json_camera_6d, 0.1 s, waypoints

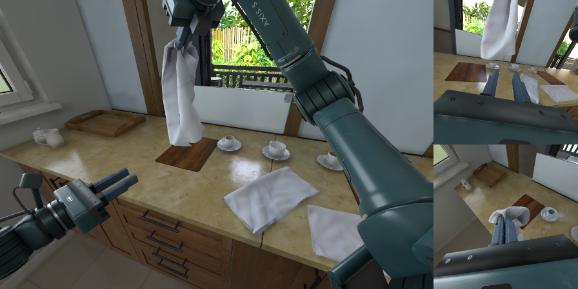R -88 -254 414, -46 19 87, 82 -30 49, 3. L -216 79 401, 58 -43 69, 81 30 -50, 30. Head -25 31. Camera 531, 0 -86 -52
{"right": {"position": [-0.088, -0.254, 0.414], "rotation": [-0.356, -0.934, 0.019, 0.815, -0.301, 0.495], "gripper": 0.003}, "left": {"position": [-0.216, 0.079, 0.401], "rotation": [-0.012, -0.853, -0.521, 0.813, 0.295, -0.502], "gripper": 0.030}, "head": [-0.436, 0.542]}

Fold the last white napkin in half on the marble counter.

{"right": {"position": [-0.086, -0.253, 0.415], "rotation": [-0.357, -0.934, 0.023, 0.819, -0.301, 0.489], "gripper": 0.002}, "left": {"position": [-0.217, 0.079, 0.401], "rotation": [-0.003, -0.859, -0.513, 0.813, 0.296, -0.501], "gripper": 0.030}, "head": [-0.442, 0.543]}
